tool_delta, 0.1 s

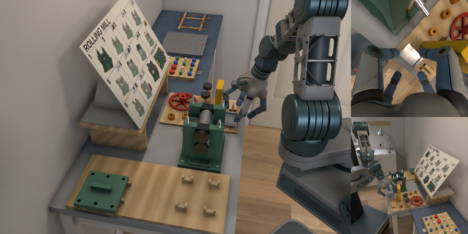R 224 783 994, -29 96 6, 20 0 98, 69, tips 0 -44 158, 44 0 158, 0 44 157, -44 0 158. Base. Camera 849, 0 63 77, 100 0 0

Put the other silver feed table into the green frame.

R500500502500500500501t500500500i500500500m500501501r501500499 B500500500
